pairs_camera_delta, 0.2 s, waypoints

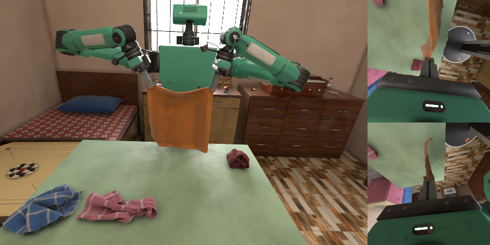R -140 -159 837, 43 83 36, 3 -41 91, 3. L 125 -145 847, -27 89 36, -3 -38 92, 2. Base. Camera 1320, 4 -91 -40

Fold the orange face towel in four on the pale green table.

R: position x=+1 y=+2 z=+3 rotation rx=-0.4 ry=-1.6 rz=-1.3 grip=-3 | L: position x=+2 y=-6 z=+1 rotation rx=+1.0 ry=+2.3 rz=-0.1 grip=-2 | base forward=+0 left=-1 turn_left=+0.0
